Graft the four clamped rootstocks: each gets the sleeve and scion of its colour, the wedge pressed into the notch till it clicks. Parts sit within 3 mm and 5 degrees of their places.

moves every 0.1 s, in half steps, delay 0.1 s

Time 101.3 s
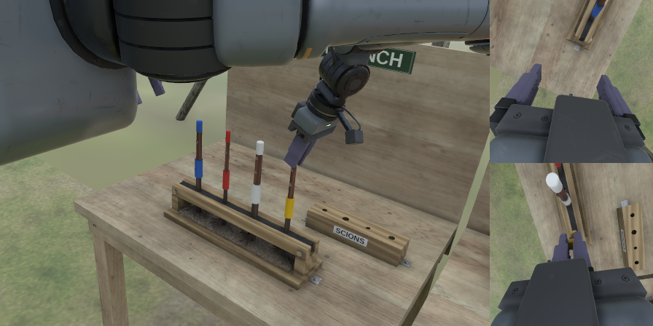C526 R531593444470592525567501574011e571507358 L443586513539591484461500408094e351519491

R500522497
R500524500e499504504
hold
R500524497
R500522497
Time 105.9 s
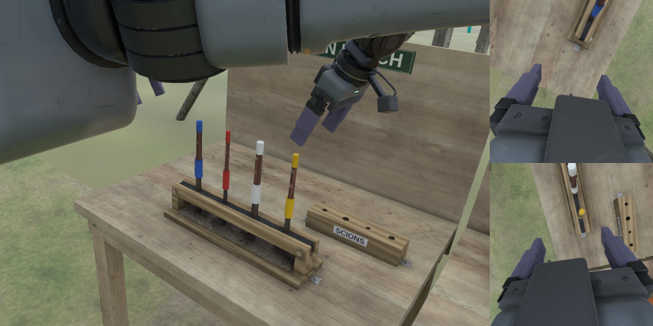C526 R536571430470592527567501574094e572498339 L442586513539591484461500408094e351519491

done
